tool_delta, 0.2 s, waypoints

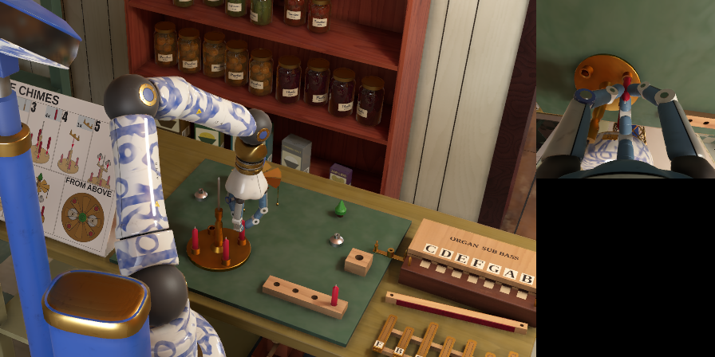R -16 1168 1445, -8 100 -3, 67 3 -74, 6, tips 0 -11 145, 10 6 145, -10 5 145. Base. Camera 1246, 2 59 81, 100 -4 0

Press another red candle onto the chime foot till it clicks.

R501500509500500500498t500516490i480488485m521488485 B500500500
